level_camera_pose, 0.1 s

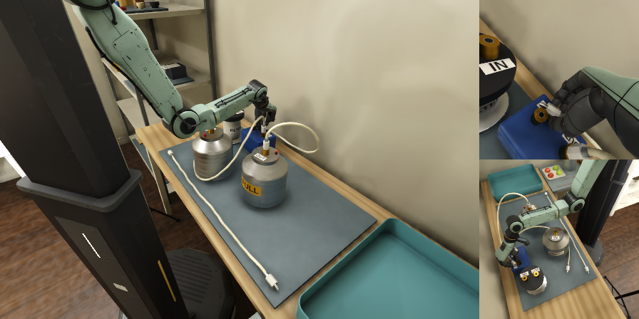R 102 580 1036, -7 100 5, 58 0 81, 16, tips 19 36 148, 31 73 149, 8 70 150, -13 48 79. Base. Camera 712, -1 61 79, 100 2 0
R525645509493600505558500581016t500500500i500500500m500500500r500500500 B500500500

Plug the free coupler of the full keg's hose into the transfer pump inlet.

R525643509493600505558500581000t502517495i499492498m499492496r500500496
